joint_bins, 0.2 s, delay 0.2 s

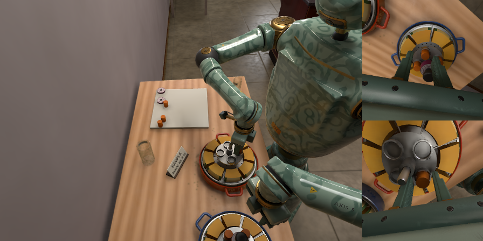R joints 86 7 -96 107 -133 104 115, 333 33 136, 1 0 -100, -73 -69 0, 36. L joints 119 60 -117 114 128 -96 80, 421 301 226, 0 0 -100, -3 100 0, 36. Torso joints 398. Base. Camera 648 454 867, -15 -65 -75, -95 30 -7

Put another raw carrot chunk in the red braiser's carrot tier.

139 130 138 132 137 138 129 84 128 128 128 128 128 128 128 83 128 128 128 128
